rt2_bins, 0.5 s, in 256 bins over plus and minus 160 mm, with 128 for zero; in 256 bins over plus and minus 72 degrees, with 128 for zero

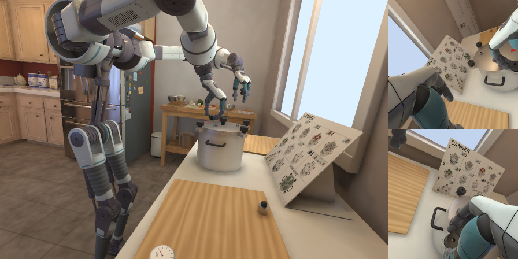R 556 52 1069, -17 5 -98, 89 -41 -18, 34, tips 22 29 153, 35 84 155, 9 85 154. L 691 254 1150, -1 0 -100, -62 78 0, 37, tips 21 -19 154, 21 -97 155, 9 -55 93. Base. Camera 646 -895 1213, -18 96 -24, 98 20 8

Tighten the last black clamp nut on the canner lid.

0 129 129 128 130 128 223 181 127 129 128 127 129 128 128 128 129 128 128 128 128 128 128 177 128 128 128 128 128 128 128 128 128 128 128 128
